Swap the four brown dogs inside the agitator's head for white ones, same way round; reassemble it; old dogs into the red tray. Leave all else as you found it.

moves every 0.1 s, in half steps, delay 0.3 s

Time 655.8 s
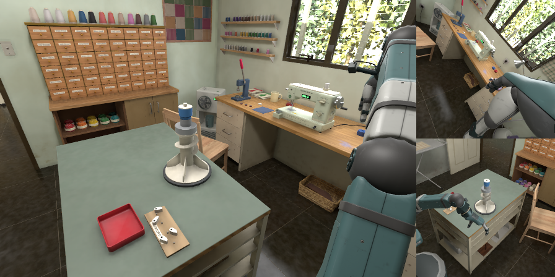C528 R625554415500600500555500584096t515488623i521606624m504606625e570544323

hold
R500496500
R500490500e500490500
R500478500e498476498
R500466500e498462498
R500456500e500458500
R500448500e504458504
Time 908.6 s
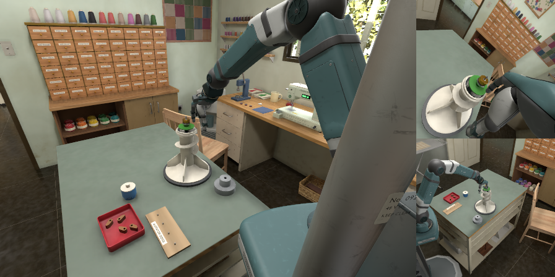C528 R491585457500600500450500586057t516498624i515595625m507544574e548490367

R503500499
hold
R500500500
R490500502
R480500500500496500500
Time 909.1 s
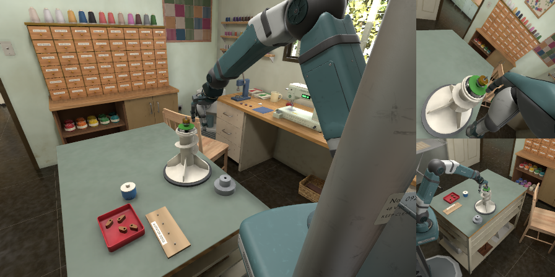C528 R491585457500600500450500586057t516498624i515595625m507544574e548490367

R476500484500494500500
R475500473500494500500
R467498476500492500500
R456498490500492500500i501502500
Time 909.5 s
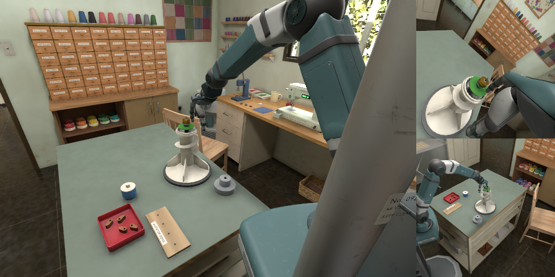C528 R489585457500600500448500586057t516498624i515595625m507544574e547490367

R456500513i501503500
R466502530i501505499
R487502542500502500500i500507499
R510500544500506500500i499506499
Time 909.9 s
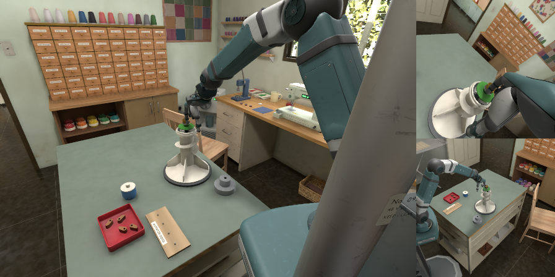C528 R482585453500600500444500583055t516498624i515591626m507544574e544491367

R531500532502508501500i498505499
R543500516502508501500i497501500
R545500493500506500500
R539500474i498495501
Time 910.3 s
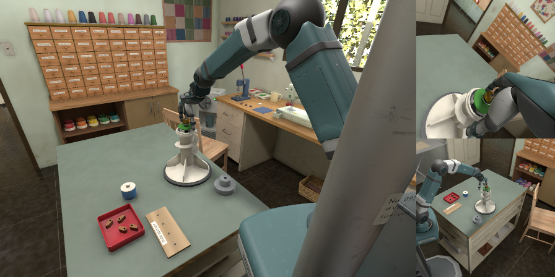C528 R480585461500600500446501584059t516498624i517599625m507544574e543494372

R519500460500500500500i499493501
R502500457500496500500i501493501
R499500464i502495501
R505500476
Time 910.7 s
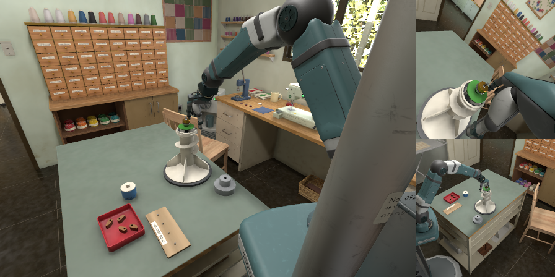C528 R488585458500600500449500586060t516498624i513601624m507544574e546491368

Ri501500500
hold
hold
Ri500501500
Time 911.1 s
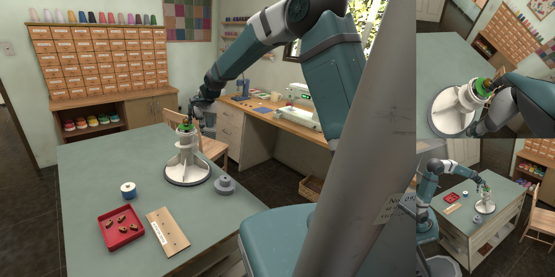C528 R489585452500600500447500585056t516498624i515594626m507544574e548488364

R501500498501498498500t500507500i500493500
R497500492505486494500t500513500i500487500
R493500488511472485500t499512500i500488500
R485498491515464483500t499512500i500488500
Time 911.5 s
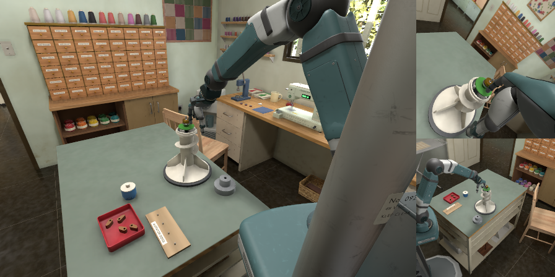C528 R489585452500600500447500585057t516498624i515596625m507544574e548489365

R477500498516464481500t500502500i500498500
R471502506517464482500t501510499i501490499m500500498
R468502512519464483500t500503500i500496500m499500500
R468500516523464484500t500503500
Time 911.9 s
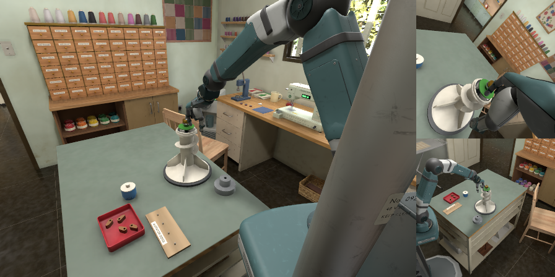C528 R487585451509599509432500573035t515512624i515580625m507544574e546489364

R470500521525464485500t500504500i500496500
R472502527527466484500t501514498i501485497m500500497
R475502530531466486500t500504500i500496500m501500500
R481504531535468488500t500497501i500505501
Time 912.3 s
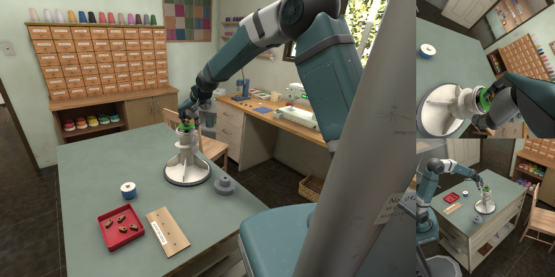C528 R481585454516595527415500553028t515516624i515576625m506543574e543491366

R486504531539468487500i499510501m500500502
R496506531546470486500
R507506528550472488500t500498500
R509504518535484492500
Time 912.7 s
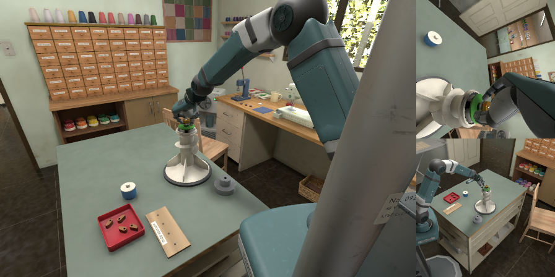C528 R477585461517584551405500532022t515521624i516572625m507543574e541493368

R506500507514494498500
R502500501
hold
R500500500500500500500t500506500i500496501
